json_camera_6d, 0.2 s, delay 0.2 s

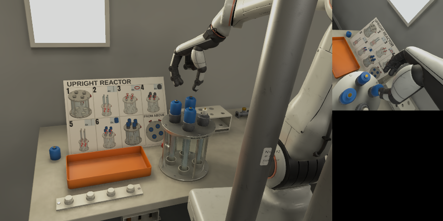R 75 -97 977, -5 89 45, -76 -32 56, 52, tips 21 30 176, 34 103 178, 9 103 177, -14 58 92, -31 57 83. Base. Camera 642, 7 -90 -42
{"arm": {"position": [0.075, -0.097, 0.977], "rotation": [-0.646, 0.314, -0.696, -0.762, -0.323, 0.562], "gripper": 0.052, "thumb": [0.021, 0.030, 0.176], "index": [0.034, 0.103, 0.178], "middle": [0.009, 0.103, 0.177], "ring": [-0.014, 0.058, 0.092], "little": [-0.031, 0.057, 0.083]}, "base": [0.000, 0.000, 0.000]}

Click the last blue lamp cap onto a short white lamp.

{"arm": {"position": [-0.014, -0.093, 0.970], "rotation": [-0.592, 0.367, -0.718, -0.806, -0.304, 0.509], "gripper": 0.052, "thumb": [0.021, 0.030, 0.176], "index": [0.034, 0.103, 0.178], "middle": [0.009, 0.103, 0.177], "ring": [-0.014, 0.058, 0.093], "little": [-0.031, 0.056, 0.084]}, "base": [0.000, 0.000, 0.000]}
